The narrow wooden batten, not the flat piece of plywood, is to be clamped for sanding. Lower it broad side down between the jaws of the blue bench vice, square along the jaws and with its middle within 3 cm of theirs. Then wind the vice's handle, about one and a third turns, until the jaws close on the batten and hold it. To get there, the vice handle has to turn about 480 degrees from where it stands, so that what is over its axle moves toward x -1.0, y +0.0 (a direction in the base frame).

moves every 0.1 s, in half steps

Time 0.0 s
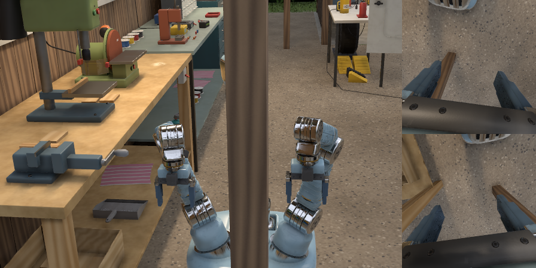C520 R469697632500600500599500484094e461671705 L569690616500600500599500484094e597671680

R499498502 L499498502
R499492502 L501492503
R499478502e501482498 L501478503e499482497
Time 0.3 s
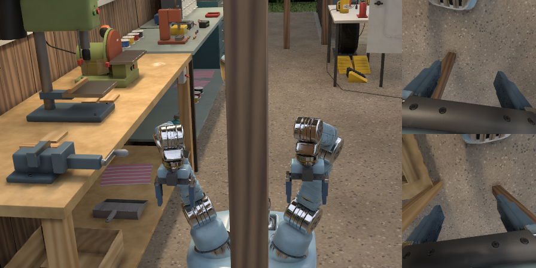C520 R469697632500600500599500484094e461671705 L569690616500600500599500484094e597671679

R502460501e501464498 L502460501e499464497
R502444501e501450498 L500446500e497450497
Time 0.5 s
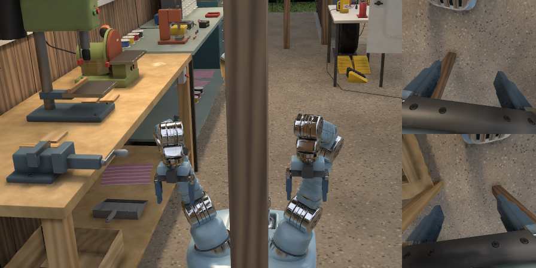C520 R469694632500600500599500484094e461668705 L569687616500600500599500484094e597668679

R501440503e502452494 L499440502e496452494
R499442502e501454496 L499442502e495454496
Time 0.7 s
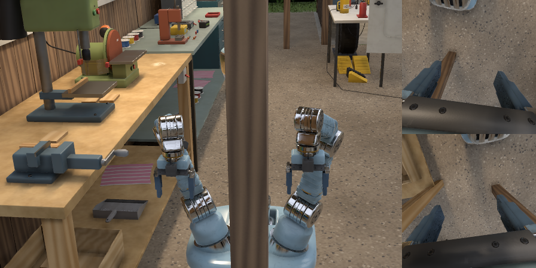C520 R469688632500600500599500484094e461663704 L569681616500600500599500484094e597663679

R501450503e501454498 L501450503e499454497
R500462500e499454504 L501462503e505454504
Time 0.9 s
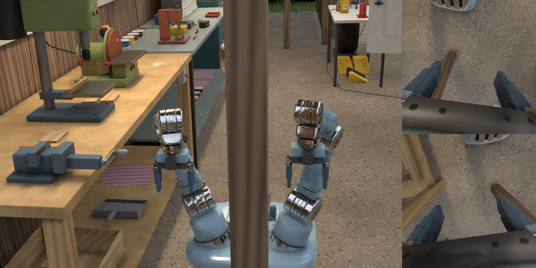C520 R469683632500600500599500484094e461659704 L569676616500600500599500484094e596659679

R501478503e498466506 L501476503e507466505
hold
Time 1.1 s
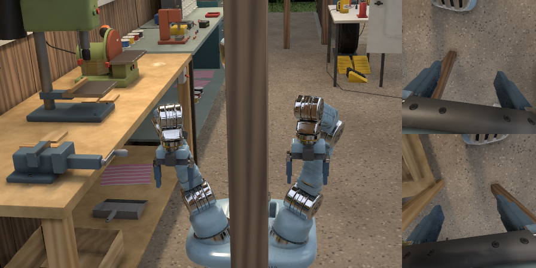C520 R470681632500600500599500484094e461654705 L569674616500600500599500484094e597655679

L500498500
R500496500
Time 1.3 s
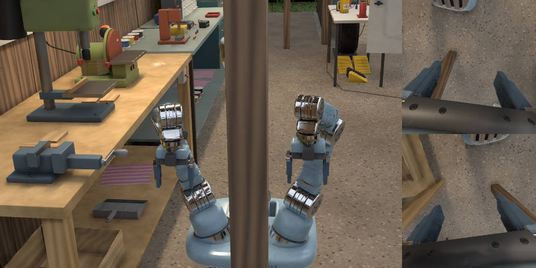C520 R470681632500600500599500484094e461654705 L569674616500600500599500484094e597654680

hold
hold
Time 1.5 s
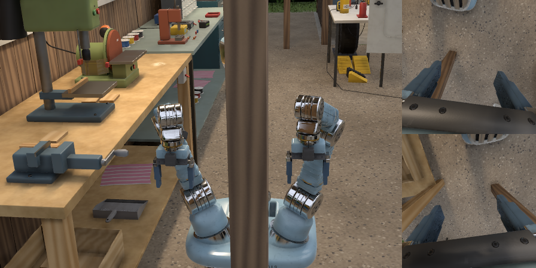C520 R470681632500600500599500484094e461654705 L569674616500600500599500484094e597655679

R484486513491500501500
R464472527482500504496
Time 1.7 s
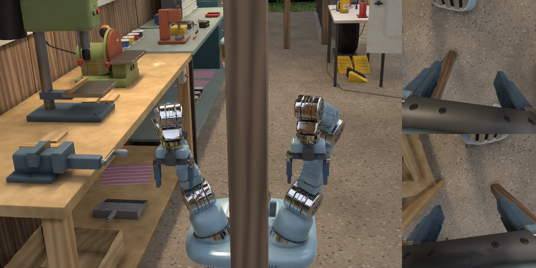C520 R469681632500600499599500484094e461654706 L569674616500600500599500484094e597655679

R438454545468500505500
R424442555459500506497
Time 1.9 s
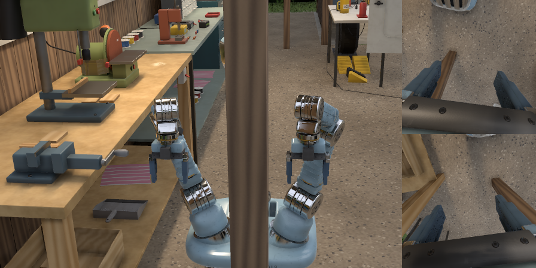C520 R464677636498599490599500484090e458654714 L569674616500600500599500484094e597655679

R414434559455500506500
R410432562454500508497
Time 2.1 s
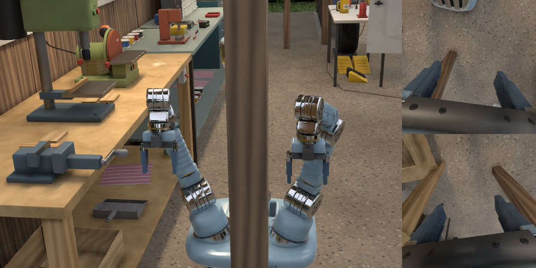C520 R455671642496597475599499484087e455655725 L569674616500600500599500484094e597655679

R410430562454500508500
R409430566452500508497
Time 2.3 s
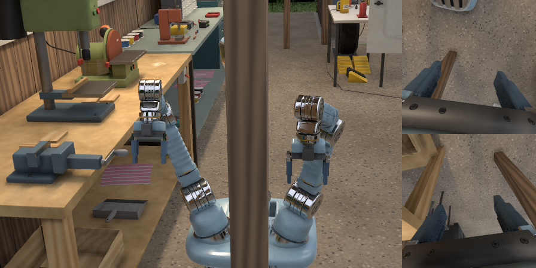C520 R447665648494592460599500484084e452657736 L569674616500600500599500484094e597655679

R409432566452500508500
R406436567452500509497
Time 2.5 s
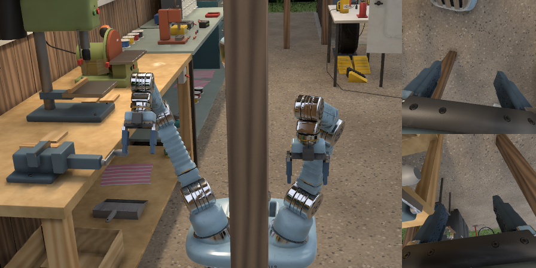C520 R438658654492584446599499484081e450660746 L569674616500600500599500484094e597655679

R406444569452502509500
R405454571452504508500
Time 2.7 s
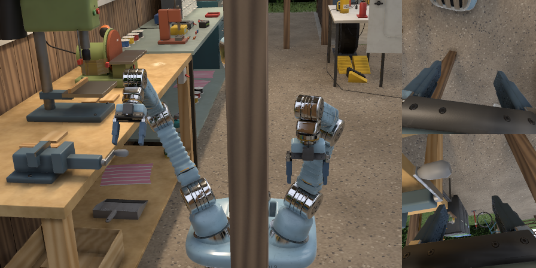C520 R431654659490577436599500485078e449664755 L569674616500600500599500484094e597655679

R409468571466520506500e493544574
R413480567481540506495e514524552
